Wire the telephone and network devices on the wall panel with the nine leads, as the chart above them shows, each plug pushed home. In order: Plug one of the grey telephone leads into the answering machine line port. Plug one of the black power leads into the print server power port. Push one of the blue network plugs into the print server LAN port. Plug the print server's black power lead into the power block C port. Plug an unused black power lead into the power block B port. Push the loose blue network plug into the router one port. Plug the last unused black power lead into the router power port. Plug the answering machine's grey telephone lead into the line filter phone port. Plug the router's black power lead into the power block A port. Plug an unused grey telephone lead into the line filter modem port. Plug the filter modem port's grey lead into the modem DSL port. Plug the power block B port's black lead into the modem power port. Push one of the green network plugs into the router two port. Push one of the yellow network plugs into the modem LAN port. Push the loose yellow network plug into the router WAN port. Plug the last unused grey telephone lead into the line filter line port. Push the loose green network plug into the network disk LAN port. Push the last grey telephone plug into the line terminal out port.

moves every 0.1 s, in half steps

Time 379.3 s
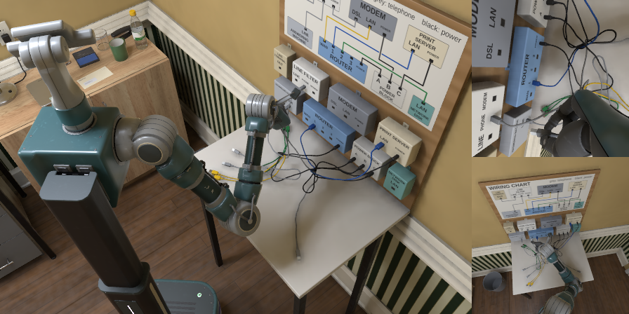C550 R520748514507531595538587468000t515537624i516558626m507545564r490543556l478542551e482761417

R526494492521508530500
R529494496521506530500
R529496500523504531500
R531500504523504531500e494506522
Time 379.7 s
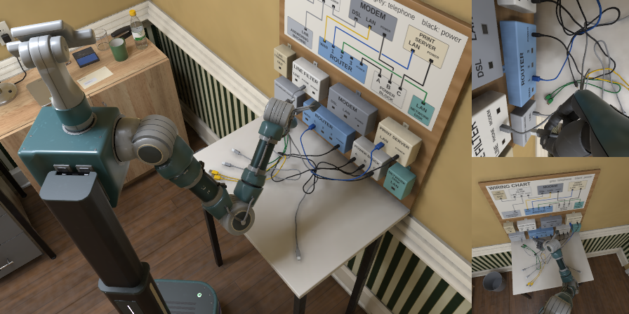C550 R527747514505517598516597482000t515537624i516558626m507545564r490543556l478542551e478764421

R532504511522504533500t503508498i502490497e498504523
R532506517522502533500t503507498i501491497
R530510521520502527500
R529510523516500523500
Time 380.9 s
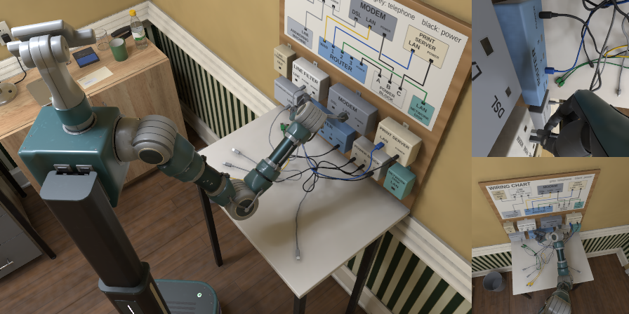C550 R541750523504500600489599500000t514537624i516558626m507545564r490543556l478542551e481762433

hold
hold
hold
hold
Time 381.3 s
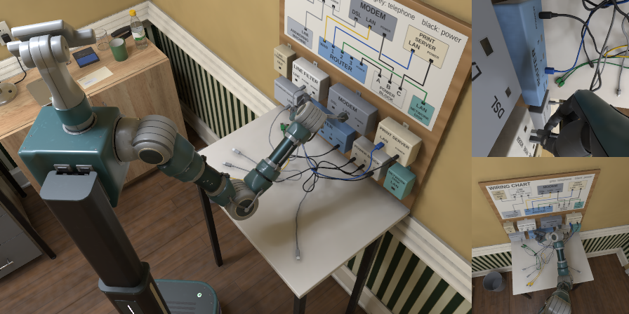C550 R541750523504500600489599500000t514537624i516558626m507545564r490543556l478542551e481762433

hold
hold
R496498498498502499500
R498496499491508500500
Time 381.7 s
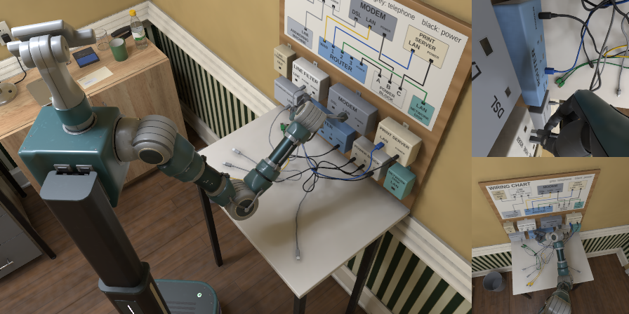C550 R541750523506502600489599499000t514537624i516558626m507545564r490543556l478542551e481762433

R500496500483514499500
R503496504487510499500
R505498504494504499500
hold
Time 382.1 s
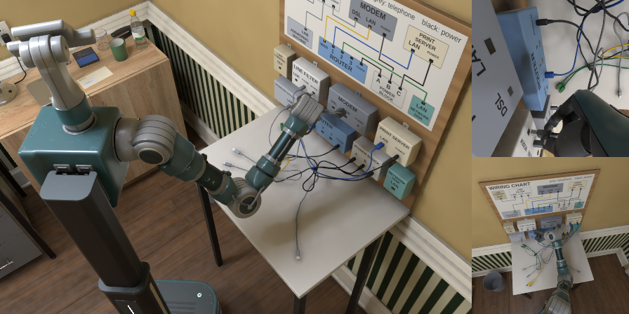C550 R542750524512509599489599492000t514537624i516558626m507545564r490543556l478542551e483761433

hold
hold
R496498498
hold
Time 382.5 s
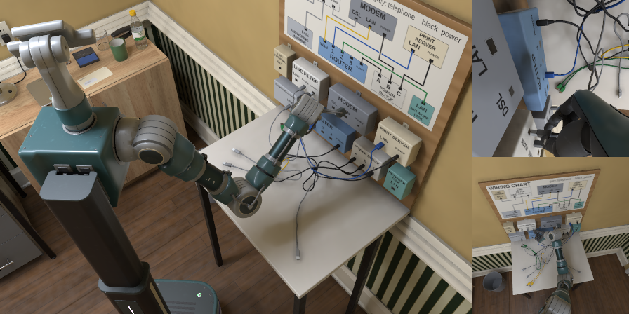C550 R542750524511509599489599492000t514537624i516558626m507545564r490543556l478542551e484761434

R498498499499502502500
R498498499498504504500
R499498502498504504500
R503498504
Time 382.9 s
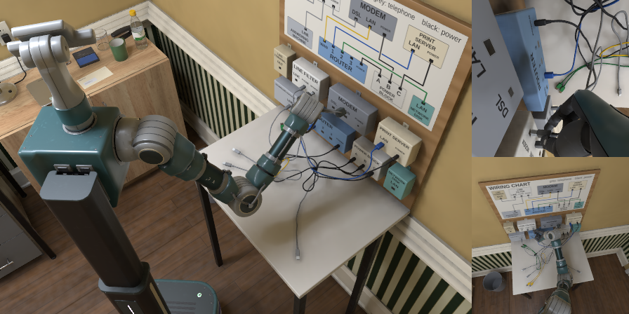C550 R543750524513511599487599491000t514537624i516558626m507545564r490543556l478542551e484761434

R504498502
R504498502
R502498501
R503498504
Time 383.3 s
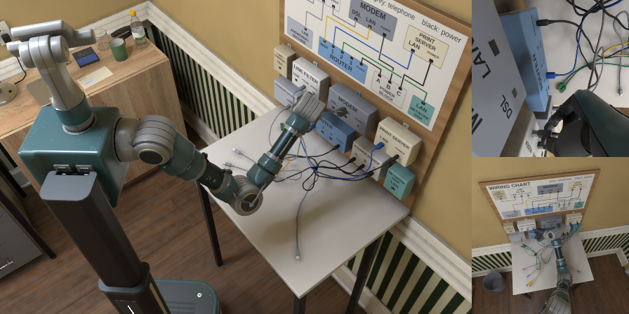C550 R544750525513511599487599491000t513538624i516558626m507545564r490543556l478542551e485760435

Rt503510497i502489496
Rt503511496i502487495m500500499
Rt504513496i503485495
Rt504514495i503483494
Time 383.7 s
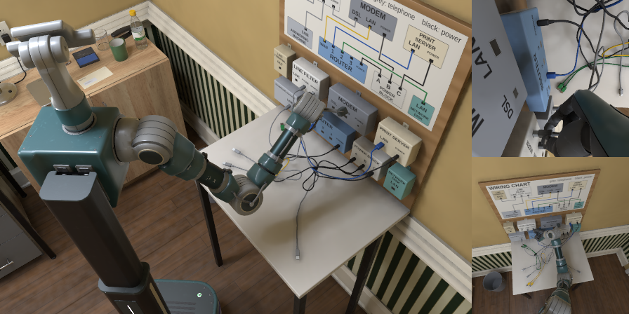C550 R544750525513511599487599491000t513539624i516558626m507545563r490543556l478542551e485760435

Rt504516494i503482493
Rt504516494i503481492
hold
Rt505518493i504479491
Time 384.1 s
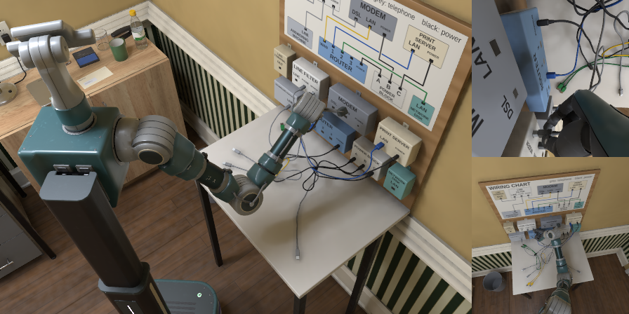C550 R544750525513511599487599491000t513539624i518558626m507545563r490543556l478542551e485760435

R501494503t506527488i504470485
R503492504t507531485i506466482
R504492506
R506492507
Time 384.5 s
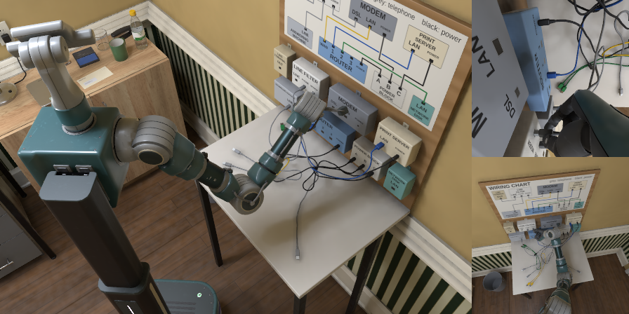C550 R545750525513511599487599491000t512540623i516558626m507545563r490543556l478542551e485759436

hold
hold
hold
R506492507
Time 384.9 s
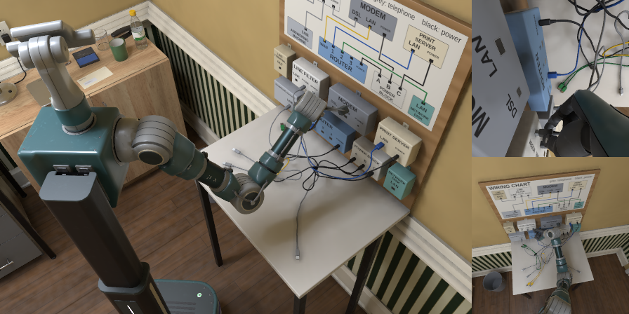C550 R545750525513511598486599491000t512541623i516558626m507545563r490543556l478542551e486759436

R509488509
hold
Rt507530485l500500499
hold
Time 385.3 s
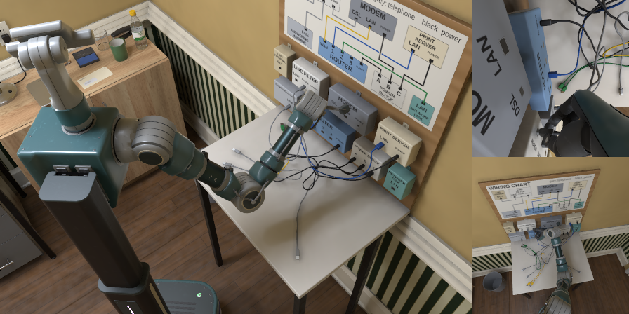C550 R545749526513512598486599490000t512541623i516559626m507545563r490543556l478542551e486758436

hold
R506490511
R507490512
hold
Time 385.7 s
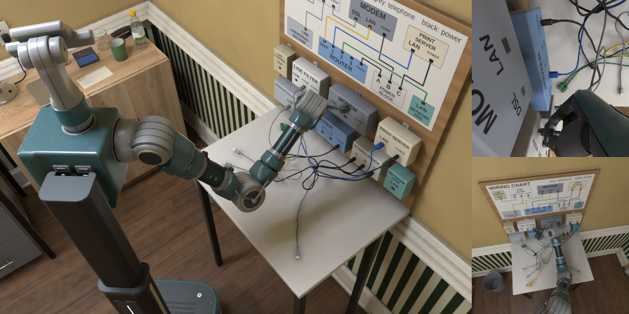C550 R546749526513512598486599490000t510542623i515560626m507545563r490543556l478542551e487758437

hold
hold
R507490512
R510488516
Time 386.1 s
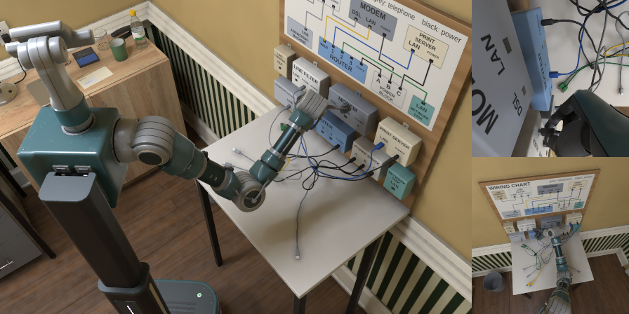C550 R546749526513512598486598490000t510543622i515560627m507545563r490543556l478542550e487758437

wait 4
Ri508462480
hold
hold
R505492509t509522489i507466484
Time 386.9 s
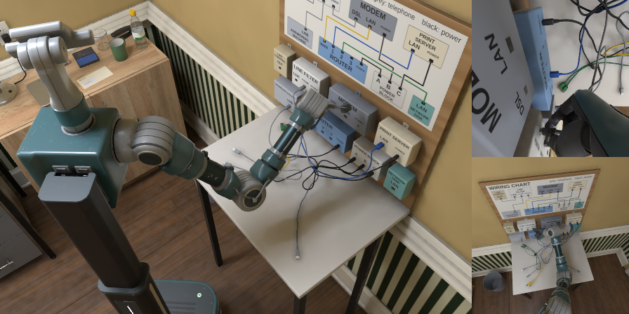C550 R546749526513512598486598490000t509544622i515561627m507545563r490543556l478542550e487758437

R502494505t509519492i506470487
R499496502t508516494i505472489
R496498498t508514494i505474490
R496498498t507514495i504476491
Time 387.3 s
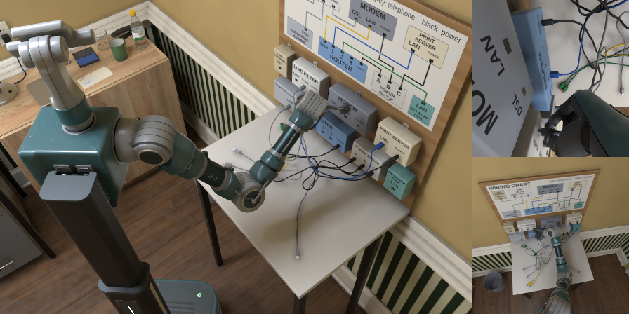C550 R546749526513511599486599491000t510542623i515560627m507545563r490543556l478542550e487758437

R497498501t506513495i504478492
hold
Rt507513495i504479492
Rt506512496
Ri503480493
hold
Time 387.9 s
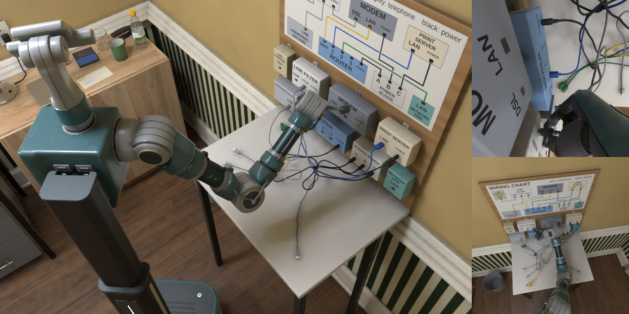C550 R546749526513511599487599491000t511541623i518560627m507545563r490543556l478542550e486759436

hold
hold
hold
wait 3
R499496502498512499500
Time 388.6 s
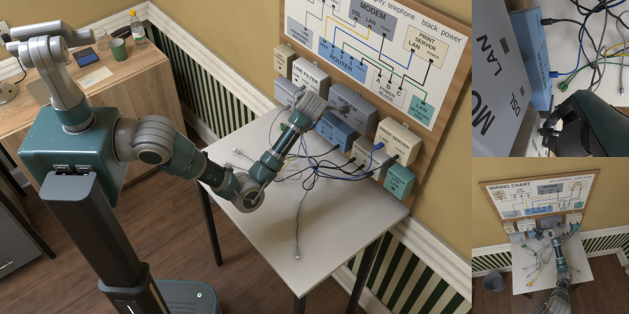C550 R546749526514511598486599491000t512541623i519560627m507545563r490543556l478542550e486759436

R496496503499524497500
R494498504497532496500e472518518
R494498504497532496500e464520534
R496498505495532496500e460520547
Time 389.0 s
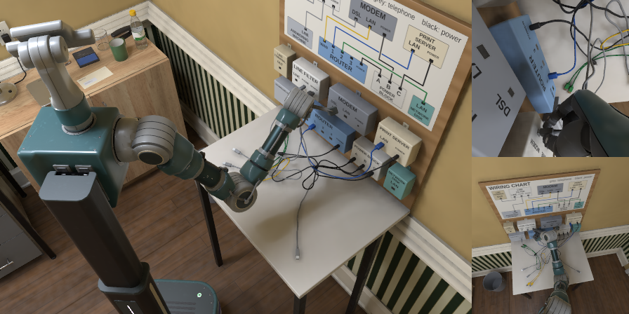C550 R545749526534513593486599492000t512541623i519560627m507545563r490543556l478542550e481762440

R496498505495528496500e460516547
R498498504498520499500
hold
hold
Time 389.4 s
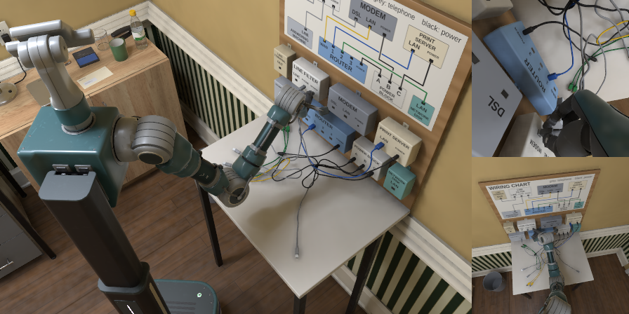C550 R545749526544514589486599492000t512541623i519559627m507545563r490543556l478542550e475764446

hold
hold
hold
hold
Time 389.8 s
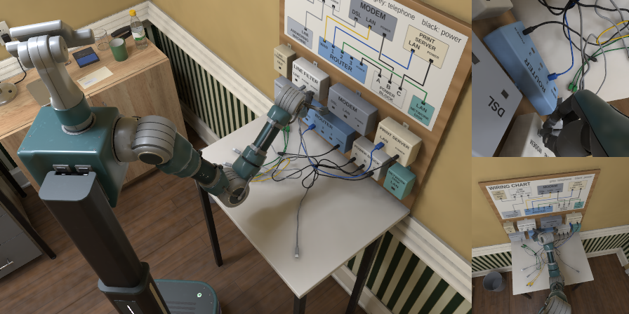C550 R545749526544514589486599492000t512541623i519559627m507545563r490543556l478542550e475765446

hold
hold
R502496501t505515494i501478491l501500501e499500513
R504496502t506525488i503468484m500500501r500500501e495498520
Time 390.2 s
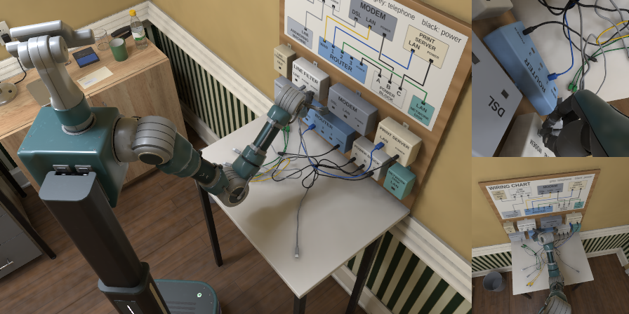C550 R545749526544514589486599492000t513542623i522559627m507545563r490543556l478542551e475765447

R506494505t507529485i503464480e495496524
R508492506t506529485i501464480e497494525
R506492507i505463480m500500499r499500499e500496520
hold
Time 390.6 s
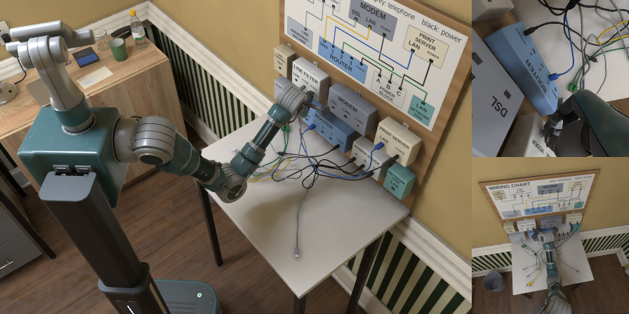C550 R546749526544514589485599491000t510543622i516560627m507545563r490543557l478542551e473764450

hold
hold
R506492510e503494512
R510492511e501494521
Re500494518
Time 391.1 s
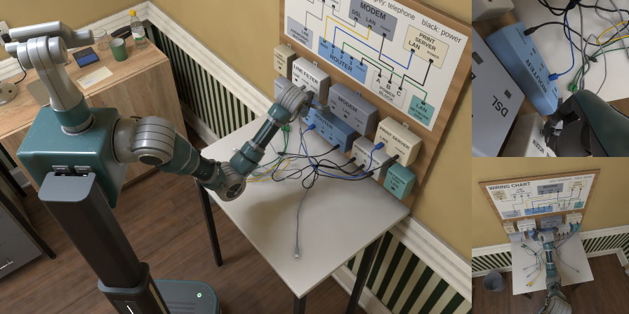C550 R546749526544515589485598491000t509543622i516560627m507545563r490543556l478542551e473764452

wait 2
R507492512502500496500
hold
R511492514e502494514
R513492515e501494522
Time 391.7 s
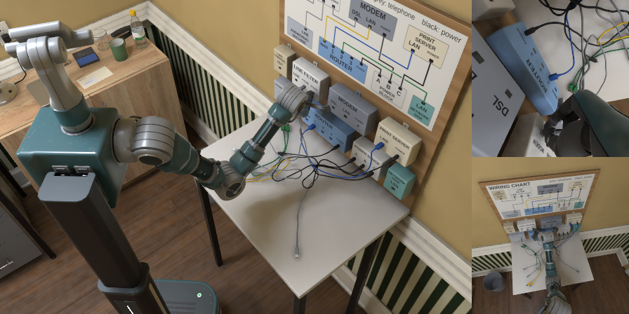C550 R546749527543515589485598491000t509543622i516560627m507545563r490543556l478542551e472764453

Re500494520
hold
hold
hold
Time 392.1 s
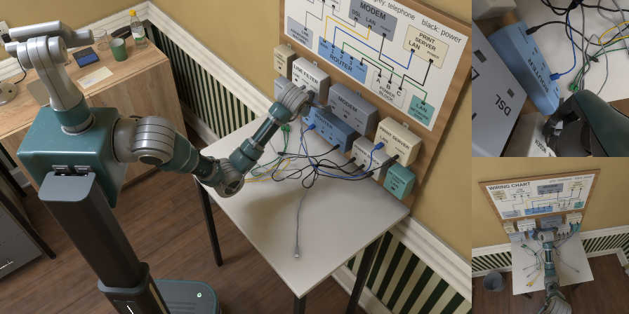C550 R547749527543515589485598491000t509543622i516560627m507545563r490543556l478542551e472764455

R498496504e489502515
R493500497e475506521
R491500496e479504517
R489498495
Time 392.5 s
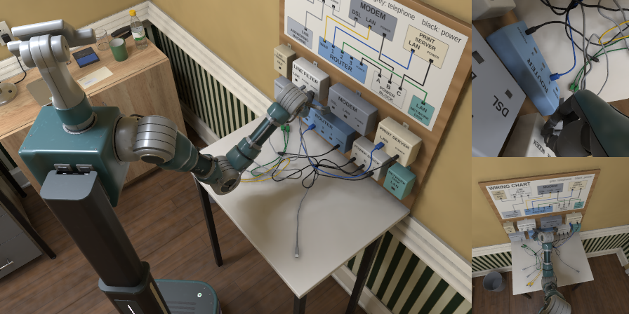C550 R546749527544514589486599491000t510542623i517559627m507545562r489543556l478542551e468765458

hold
hold
hold
Rt508520491i504473487m500500502r500499502l501499501
Rt506502498i501491495m499499507r501498506l501498505
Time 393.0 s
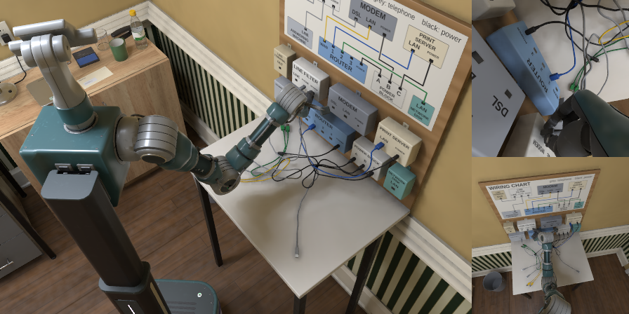C550 R546749527544514589486599492000t510541623i517559627m507545563r490542557l478541552e468765458

Rt505489501i499504498m499498508l500499505
Rt505487502i499506499m499499509r500499508l500499504
Rt504487502i498506500m500500507
Rt500494501m500502506r500499503l500500502
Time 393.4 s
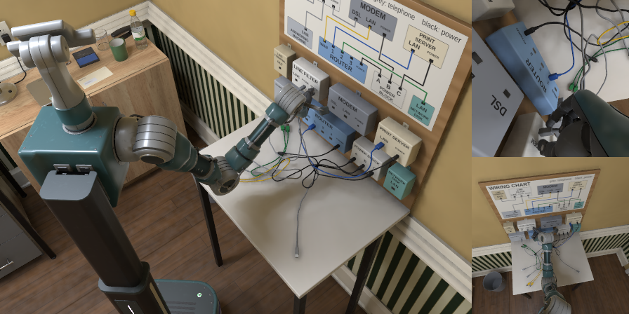C550 R545748526544513589487599492009t516530624i516565625m506543573r490540565l478540557e467765458

Rt500499500m500501504r500500501l500500502
Ri500499500m500501503
R496500498
R497502496i500498500
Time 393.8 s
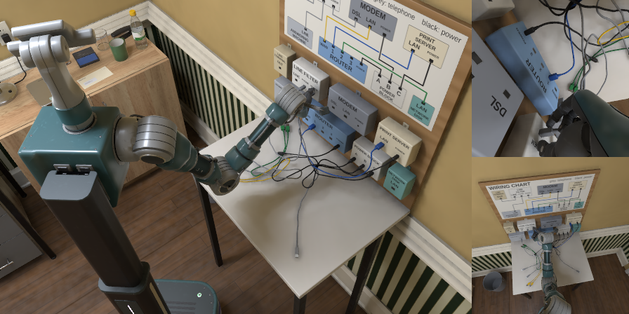C550 R545749526544514589487599492011t516529624i515565625m506544577r490540566l478540559e467765458

Rt499501500l501499501
R494502495m500500499
R484496482
R475492464498502499500
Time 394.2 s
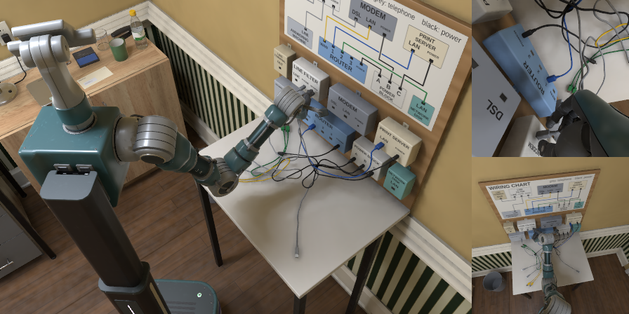C550 R544749524544514589487599491009t515529624i515564625m506544576r490540566l479539559e466766457

R465494444493506501500m500500499
R461500433490510502500
R474502452493508501500m500500499e469506514
R490500480e461492564
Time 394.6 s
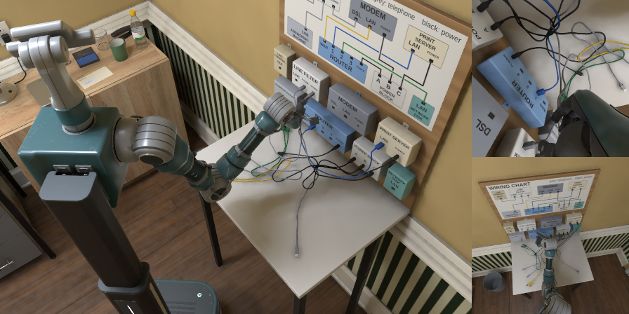C550 R538749513548518586485598487009t515529624i515564625m506544575r490540566l479539559e461769454

R498500499e457478590
Re460468594
Re462462590
Re466456586
